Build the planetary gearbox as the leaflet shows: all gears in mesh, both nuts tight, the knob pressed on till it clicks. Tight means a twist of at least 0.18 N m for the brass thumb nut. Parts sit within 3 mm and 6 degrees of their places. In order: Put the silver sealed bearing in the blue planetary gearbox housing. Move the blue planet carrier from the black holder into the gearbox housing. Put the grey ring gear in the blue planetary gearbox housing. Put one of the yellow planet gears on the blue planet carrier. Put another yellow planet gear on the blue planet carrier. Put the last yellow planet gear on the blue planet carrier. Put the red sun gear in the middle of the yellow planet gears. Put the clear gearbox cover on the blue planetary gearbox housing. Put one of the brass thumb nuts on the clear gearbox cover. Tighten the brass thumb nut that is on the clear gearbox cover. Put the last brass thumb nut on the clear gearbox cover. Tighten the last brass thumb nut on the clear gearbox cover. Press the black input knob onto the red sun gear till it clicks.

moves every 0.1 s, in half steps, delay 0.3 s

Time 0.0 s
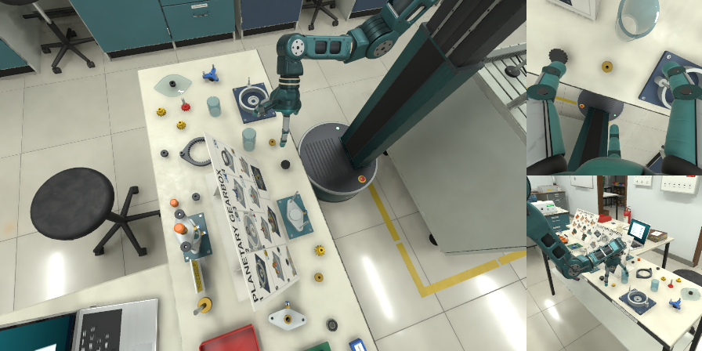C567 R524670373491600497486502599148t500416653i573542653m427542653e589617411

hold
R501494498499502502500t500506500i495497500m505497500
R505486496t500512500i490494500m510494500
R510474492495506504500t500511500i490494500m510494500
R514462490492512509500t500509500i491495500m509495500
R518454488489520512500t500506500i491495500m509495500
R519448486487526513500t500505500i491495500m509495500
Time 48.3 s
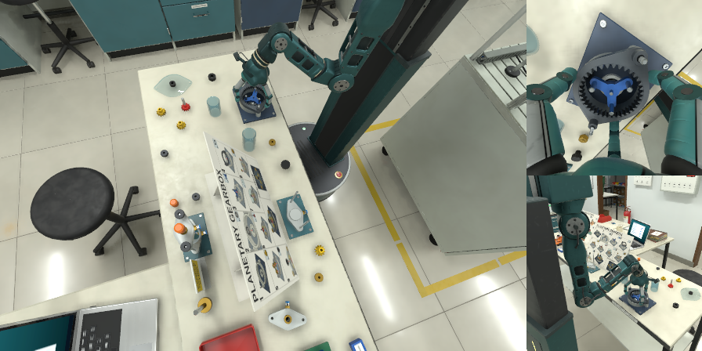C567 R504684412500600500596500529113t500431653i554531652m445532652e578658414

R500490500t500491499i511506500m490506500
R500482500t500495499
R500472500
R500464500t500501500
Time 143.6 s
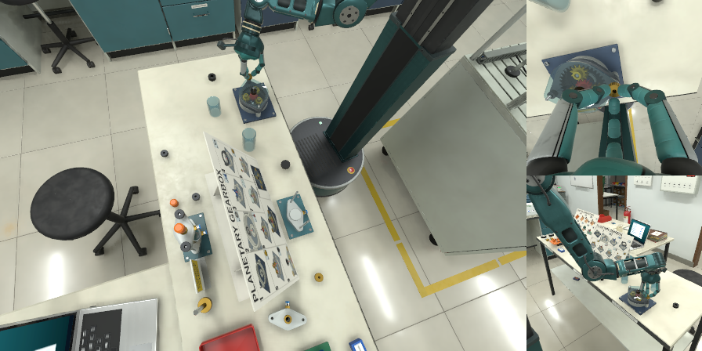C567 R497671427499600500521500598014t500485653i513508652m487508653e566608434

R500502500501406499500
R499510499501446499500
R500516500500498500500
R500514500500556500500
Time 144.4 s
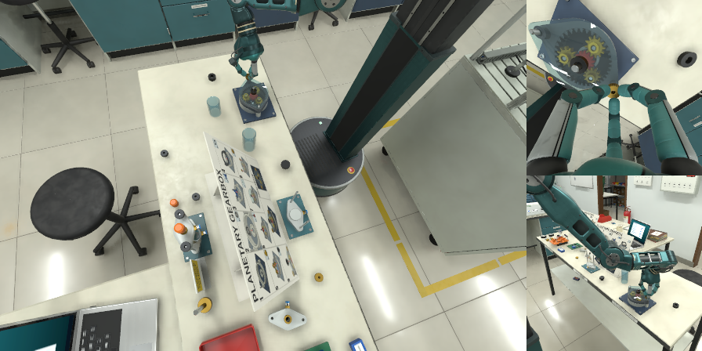C567 R497672428500600500472500596014t500484653i513508652m487507652e556602435

R499512499499616501500
R499512499499614501500m500500501
R499512499499612501500
R500512497500610503500
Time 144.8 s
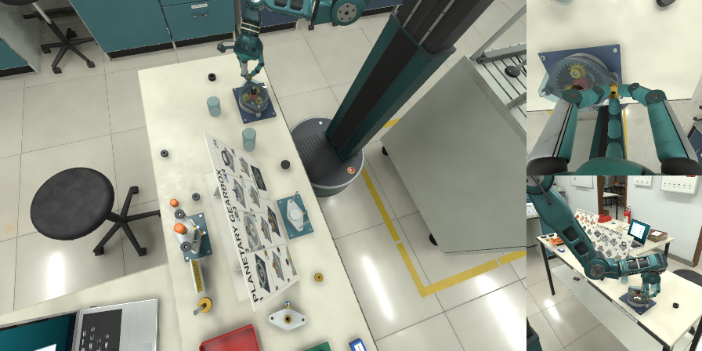C567 R497672428501600500550499586014t500485652i513508652m487508652e571610433

R499510499500598503500m500500502
R497500497500560503500
R497494497500514503500
R497494497500460503500
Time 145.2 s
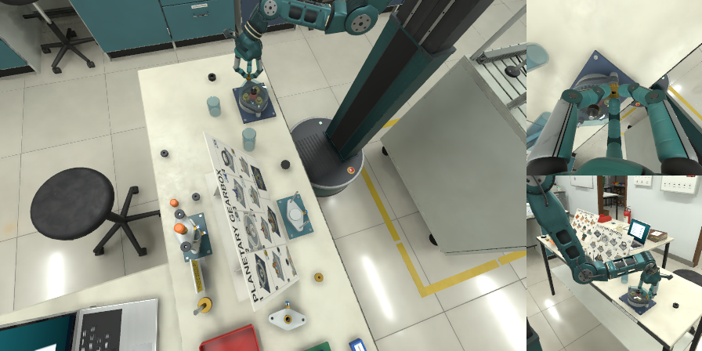C567 R498672428501600500596500529014t500485652i513508652m487508652e580614429

R500498500500418500500
R499498501500396500500m500500499
R499498501499388501500
R499498501499388501500
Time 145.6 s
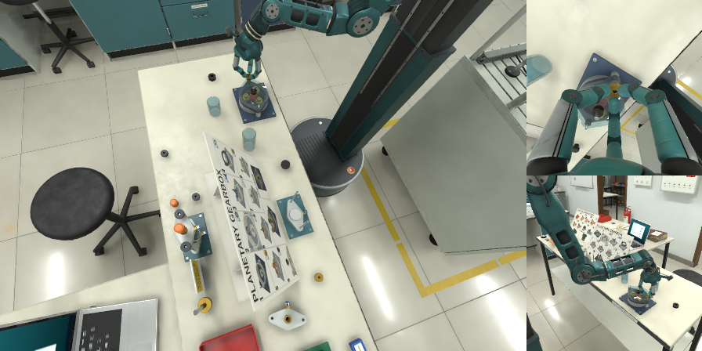C567 R498672427501600500588500548014t500485653i513508652m487508654e579614430

R497500500499388501500
R497500500500388500500
R497498500500388500500
R499498501500388500500
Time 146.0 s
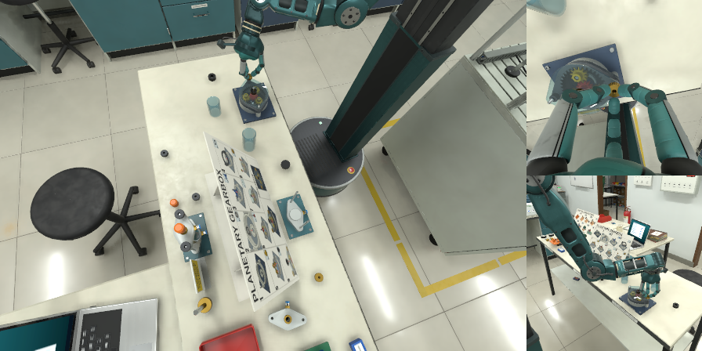C567 R498672427499600500527500596014t500485653i513508652m487508653e568609434

R500500500500396500500
R501508499501432499500
R499516499501480499500
R499514501501540499500
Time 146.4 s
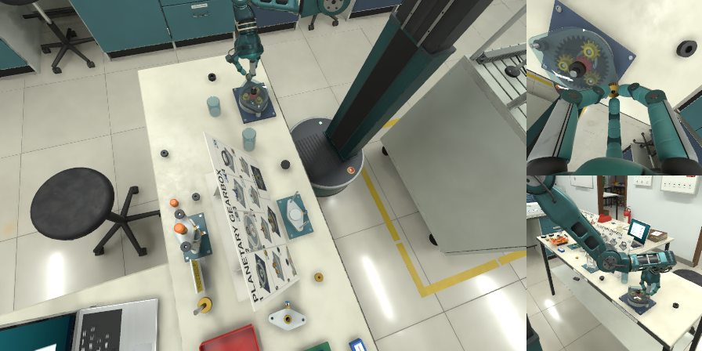C567 R497672428499600499451500587014t500485653i513508652m486508653e553600435

R500512500500586500500
R500512500500610500500
R499512499500616500500
R499512499499616501500
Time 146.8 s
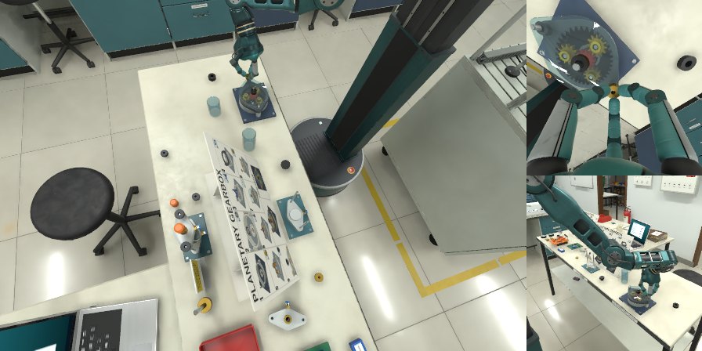C567 R497672428500600500467500594014t500484653i513508652m487507652e555601435

R500512497499614501500
R500512497499614501500
R499512499499614501500
R499512499500612503500
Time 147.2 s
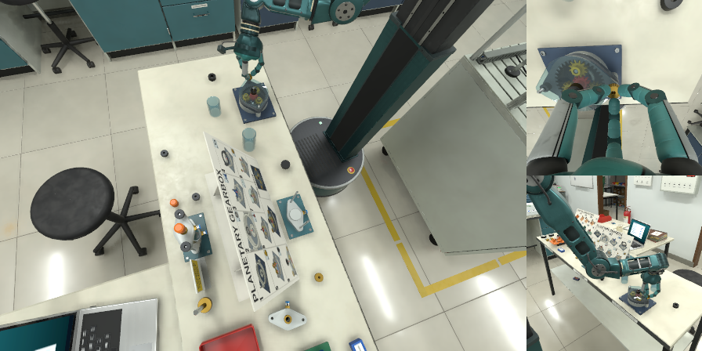C567 R497672428500600500545500590014t500485652i513508652m487508652e570610433

R499512499501604501500m500500502
R497510497500572503500
R497510497500532503500
hold
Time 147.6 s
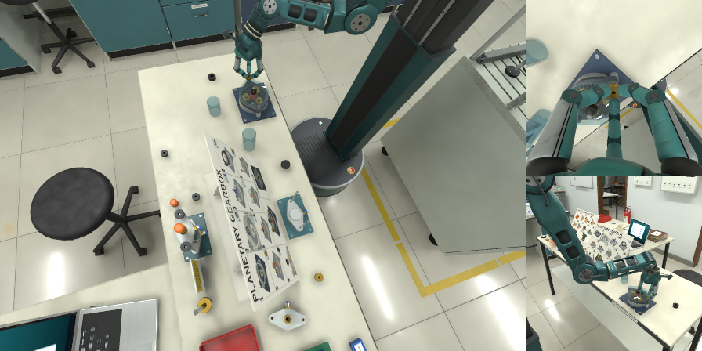C567 R498672428501600500594499533014t500485652i513508652m487508652e579614430

R496512499
Ri500500501
Rm499501502
R496504499
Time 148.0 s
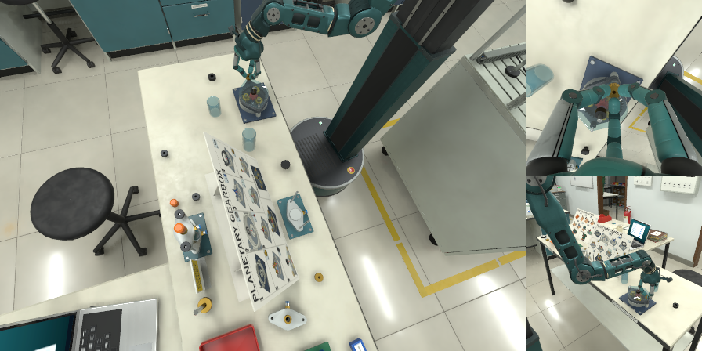C567 R498672428500600500598500520014t500485653i514508652m487507652e580614429

R497496500500500500500
R497496500500468500500m498501501
R499496499500426500500
R500498500500400503500i500500499m499500499
R500498500500390503500m500500499
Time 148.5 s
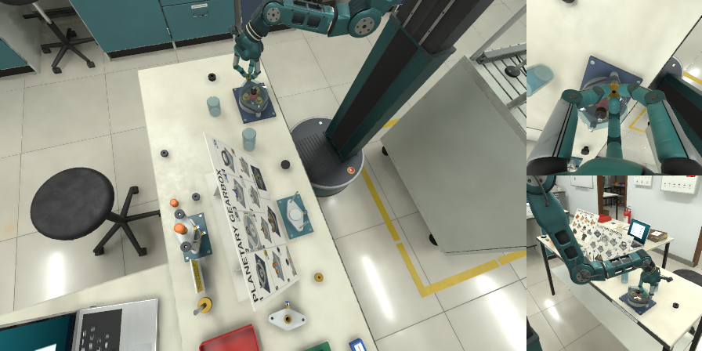C567 R498672428501600500598499522014t500485653i514508653m487508654e580614429

R499498501499388501500
R496498502500388500500
R496500502500388500500m501500500
R497500500500388500500
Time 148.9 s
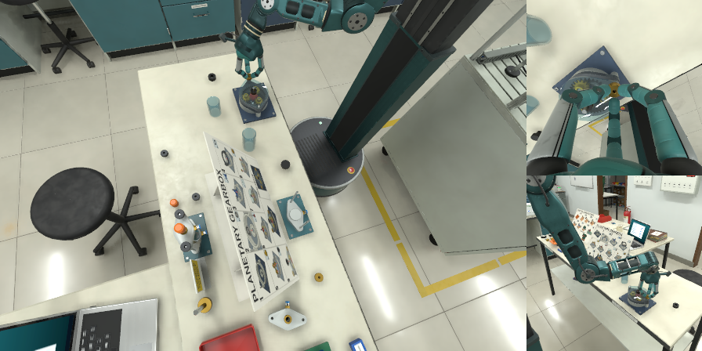C567 R498672427500600501559500581014t500485653i513508652m486508653e572611433

R499498499499388499500
R500498500500390500500
R500506500500422500500
R501516499501466499500
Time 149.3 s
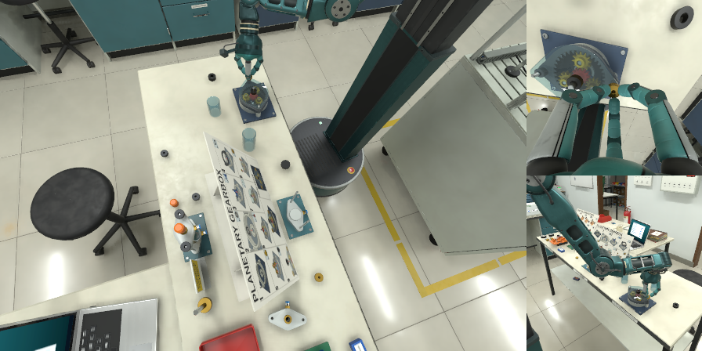C567 R497672427499600500483500599014t500485653i514508652m486508653e558603435

R500516500501524499500
R499514499500574500500
R499512499500604500500
R499512499499614499500
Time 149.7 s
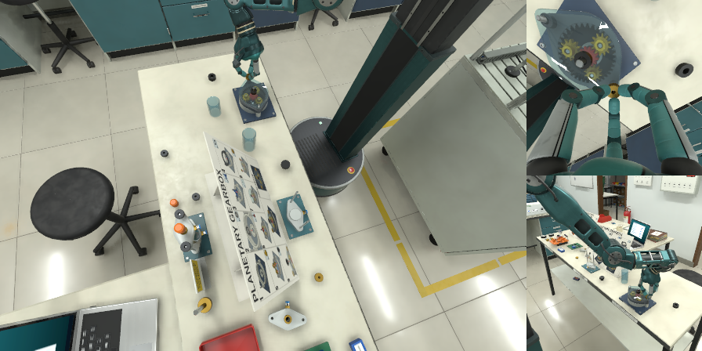C567 R497672428499600500443500582014t500485653i514508652m487507652e552599435

R499512499497616500500
R499512499499616501500m499500501
R499512499501614501500
R499512499501614501500
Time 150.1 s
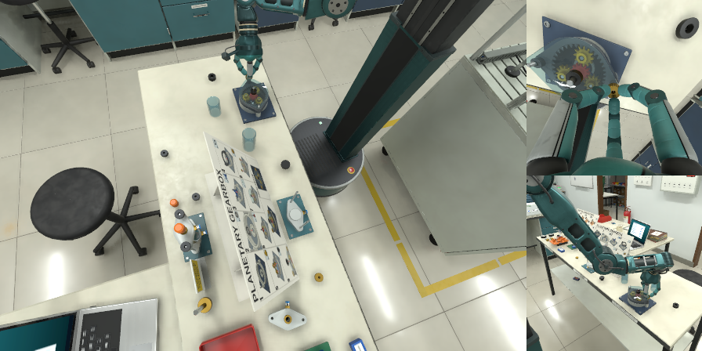C567 R497672428500600500510500599014t500485652i514508652m487507652e565608434

R499512499499612501500
R499512499500608503500
R497506497500584503500
R497498497500544503500
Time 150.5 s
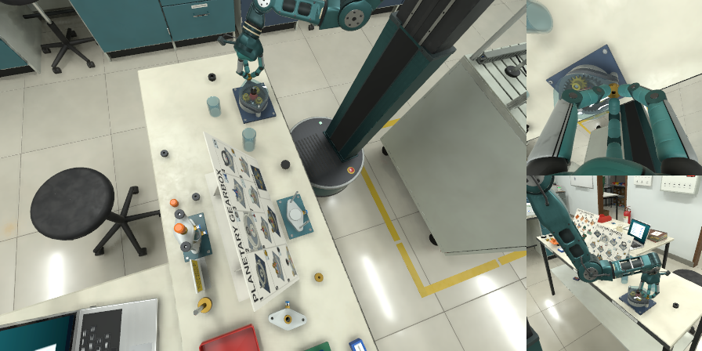C567 R498672428501600500579499562014t500485652i514508652m487508652e577613431

R497494497500492503500
R499494499500440503500
R500496500500406500500
R499498501500392500500
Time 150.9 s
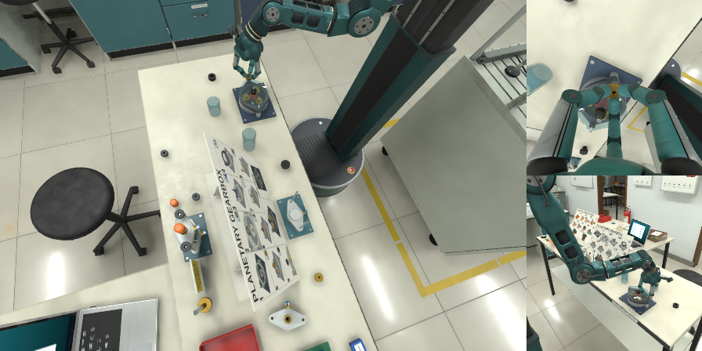C567 R498672428500600500598500521014t500485653i514508652m487508653e580614429

R499498501499388501500
R497500500499388501500
R497500500499388501500
R497500500500388500500
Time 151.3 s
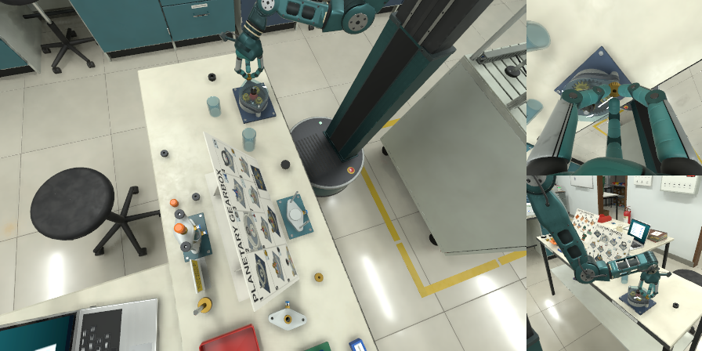C567 R498672427500600500564499577014t500485653i514508652m486508653e573611433

R499498501500388500500
R499498501501388499500
R500502500501410499500
R500512497500452500500
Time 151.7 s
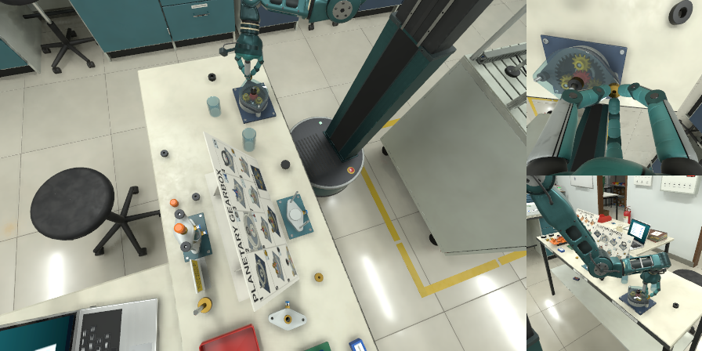C567 R497672427499600500489500599015t500485653i514508652m486508653e559604435

R501516499500504500500
R500514500500560500500
R500514500499598499500
R499512499499612499500
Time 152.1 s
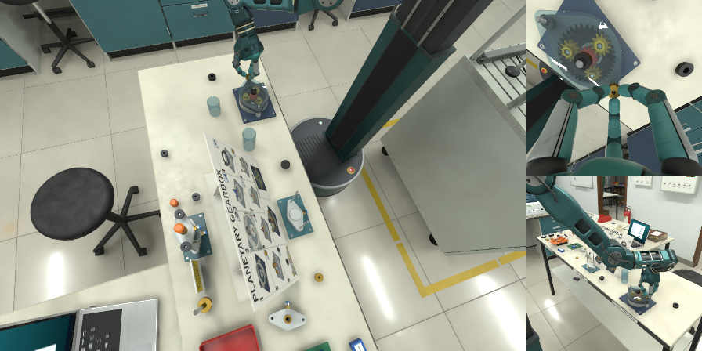C567 R497672427499600500442500581014t500485653i514508652m486508652e552599434

R499512499500616500500
R499512499500616500500
R500512497499616501500
R500512497499616501500
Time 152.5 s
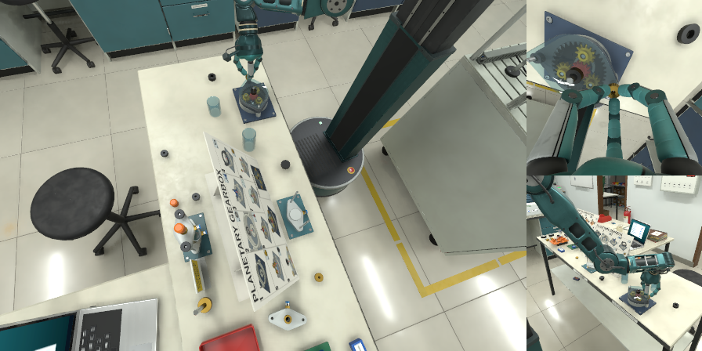C567 R497673428500600500504500600014t500484653i514508652m487508652e564607435

R499512499500614503500
R499512499500608503500m500500501
R497512497500592503500
R497512497500556503500
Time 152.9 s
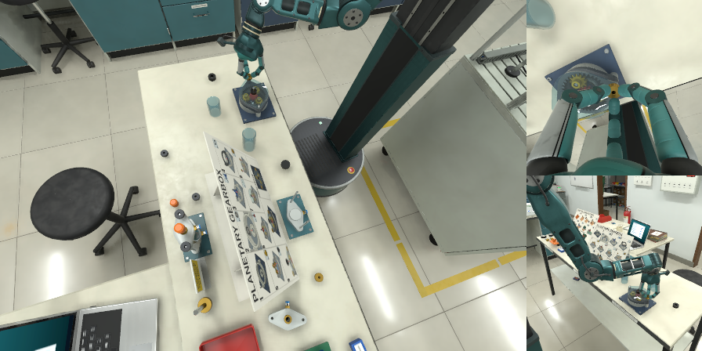C567 R498673428501600500575499566014t500485652i514508652m487508652e576613431

hold
hold
R496502499
R497494497500494500500
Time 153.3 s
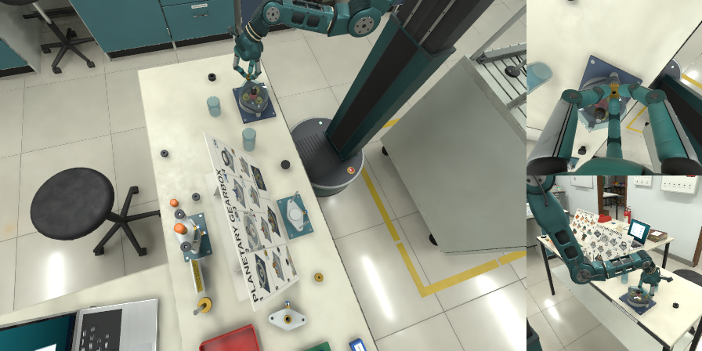C567 R498673428500600500598500520014t500485652i514508652m487508652e580614429

R499494499500460500500
R499496499499420501500
R499498501499396501500
R499498501500390503500
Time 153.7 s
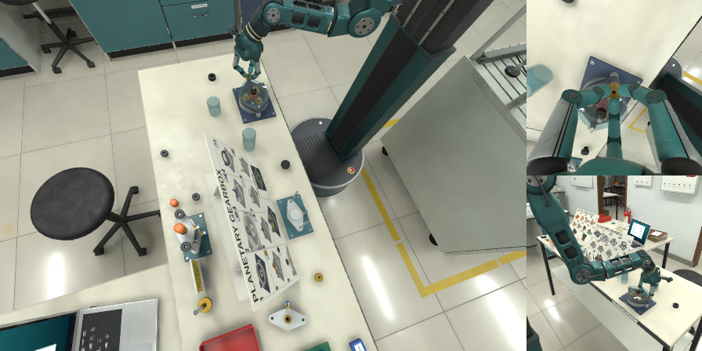C567 R497672427501600500597500524014t500485653i514508652m486508653e580614429

R499498501500388503500
R497500500500388500500
R497500500500388500500
R497500500500390500500
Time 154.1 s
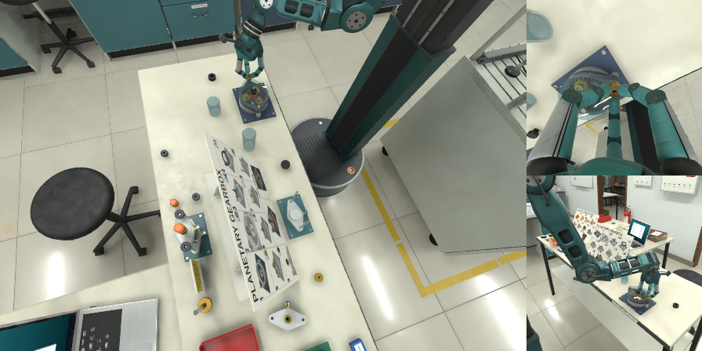C567 R498672427499600500556500583014t500485653i514508652m486508653e572611433

R499498501500390500500m500500499
R500500500501392499500
R500508500501428499500
R500516500501476499500
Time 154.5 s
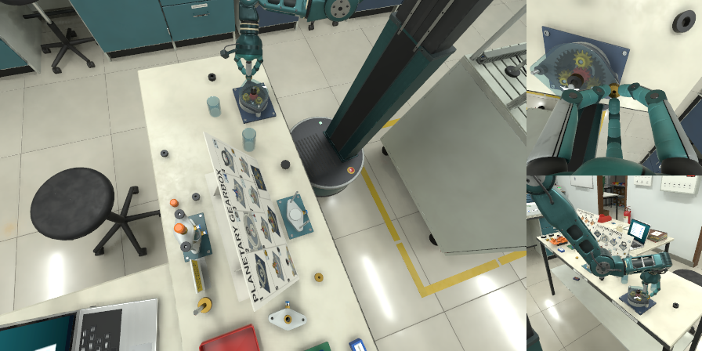C567 R497672427499600500480500598015t500485653i514508652m486508653e557603435

R500514500501536499500
R500512500500582500500m500500501
R500512500500608500500
R500512500500614500500
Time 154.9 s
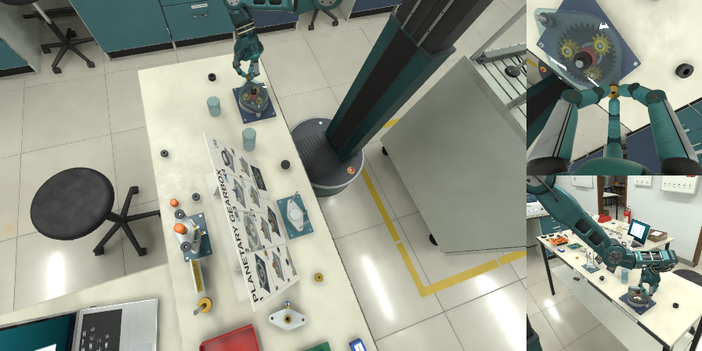C567 R497673427499600500444500583014t500485652i514508652m487508652e552599435

R500512500500614500500
R500512500499616501500
R500512497499616501500m500500502
R500512497499614501500
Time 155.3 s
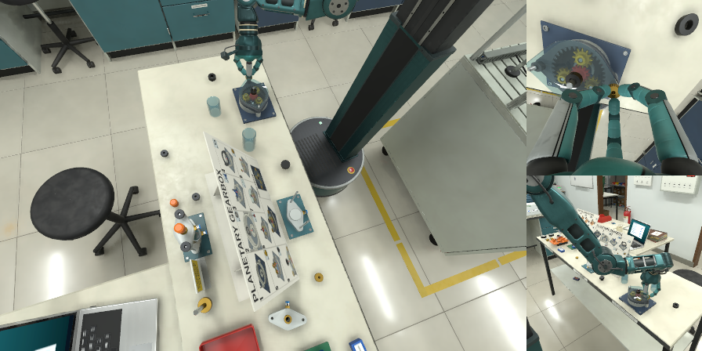C567 R497673428500600500514500599014t500485652i514508652m487508652e566608434

R500512497499610501500
R499512499500606503500
R497506497500576503500
R497498497
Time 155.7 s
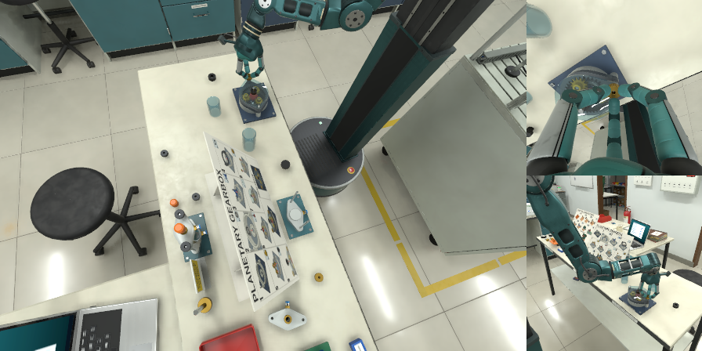C567 R498673428501600500581500559014t500485653i514508652m487507652e578613431

R496494499501480501500
R497496500501432501500
R499498501501402501500m500500499
R500498500499390501500
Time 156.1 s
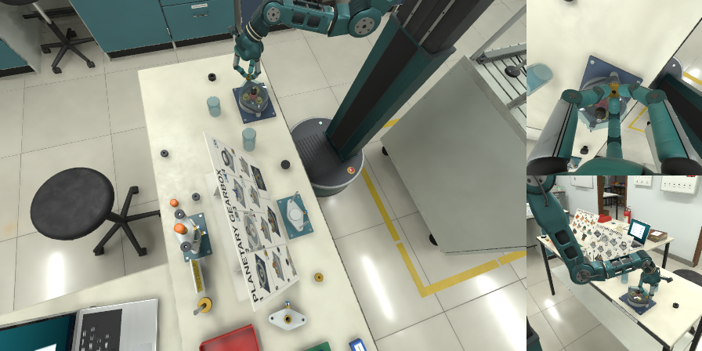C567 R498672427500600499598500522014t500485653i514508652m487507653e580614429

R497498500499388501500
R497498500499388501500
R497500500500388500500
R499500501500388500500
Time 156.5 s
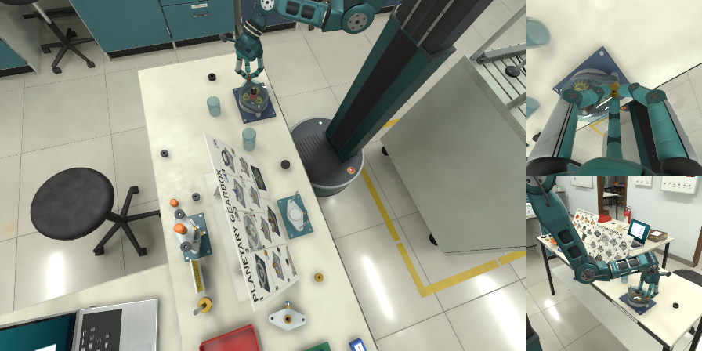C567 R498672427500600500561500579014t500485653i514508652m487507653e572611433

R499498501500388500500
R500498500501390499500
R499504499501418499500
R499514499501460499500
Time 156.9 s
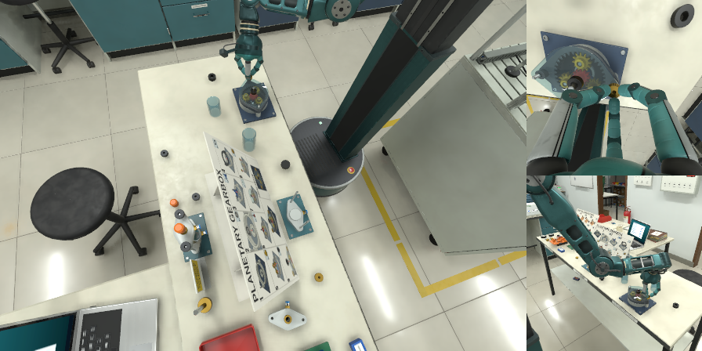C567 R497672428499600500485500599014t500485653i514508652m487507652e558604435

R500516500500516500500
R499516499500570500500
R499514499500604500500
R499514499500614500500m498501502
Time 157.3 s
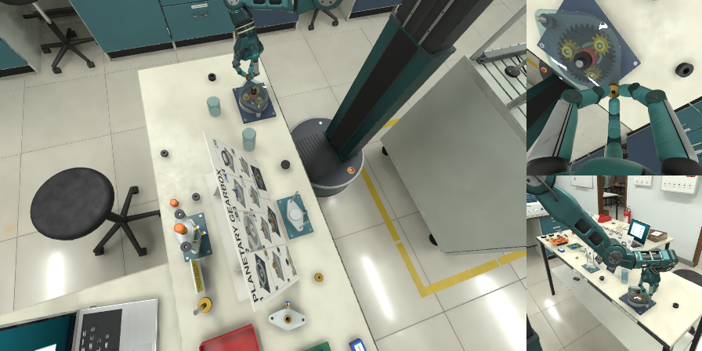C567 R497672428500600500442500582013t500485653i514508652m488507651e551599435

R499514499499616501500
R500514497499616501500m498501503
R500514497499616501500m498501503
R500514497499614501500m497502503
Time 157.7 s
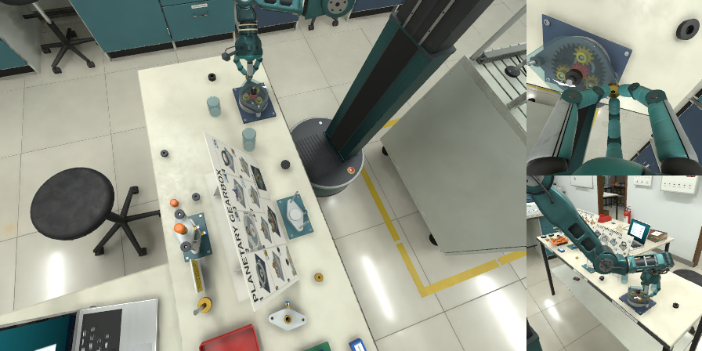C567 R497673428500600501508499600013t500485653i514508652m488507651e565607434

R497514497500612503500m497502503
R497514497500608503500
R497514497500586503500m496502504
R496514496500548503500
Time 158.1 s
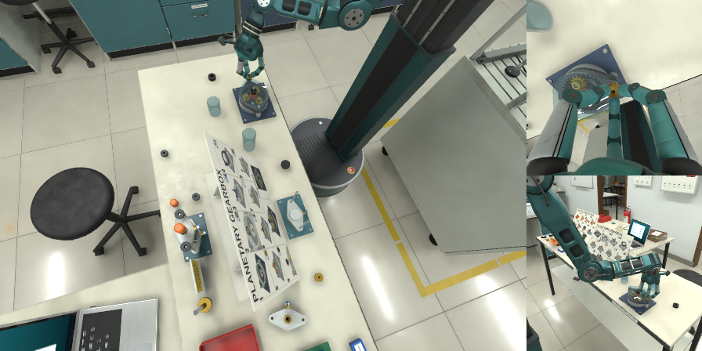C567 R498672428501600500577499563013t500485653i514508652m488507651e577613431

hold
Rm495503504
R497514500m494503504
R497510500m494504504
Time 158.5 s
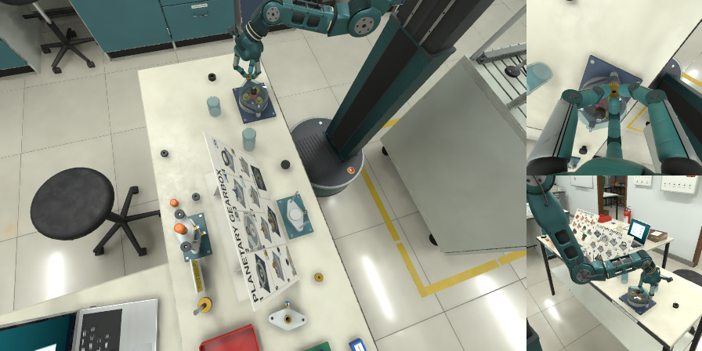C567 R498672427500600500598500520013t500485653i514508652m489507652e580614429

R497502500
R499496499501482501500m493504504
R501498499500442500500
R501500499499410501500
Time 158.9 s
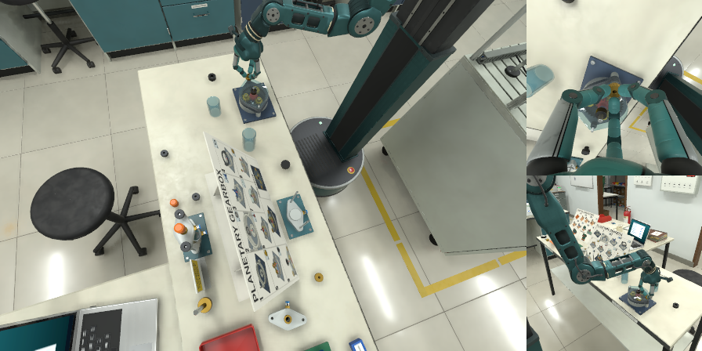C567 R497672428500600500598500520013t500485653i514508652m488507653e580614429

R499498501499394501500m501499499
R499496501499388501500m504498497
R496498502499388501500
R496500502499388501500m503498498
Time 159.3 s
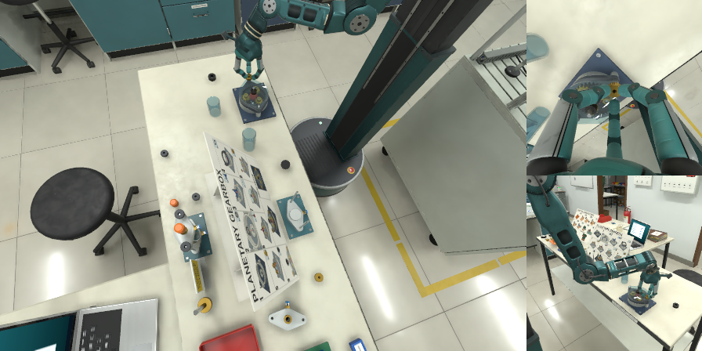C567 R498672427500600500573499568018t500485653i514508652m482510655e576613431

R497500500500388500500
R499498499500388500500
R499498499500388500500
R500502500500406500500
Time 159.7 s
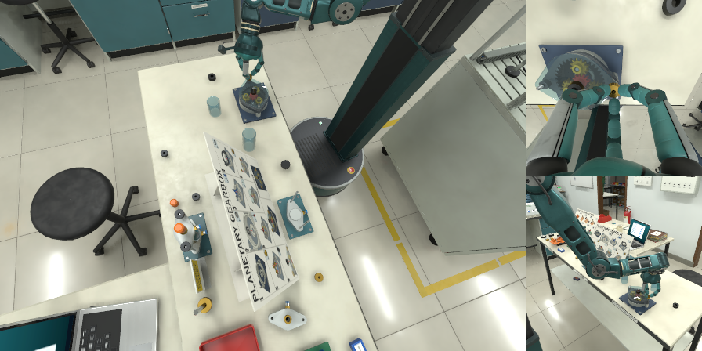C567 R497672428499600500501500600014t500485653i514508652m486508653e563606435

R500512500500446497500
R500516500501498499500
R499512499500556500500
R500512500500596500500
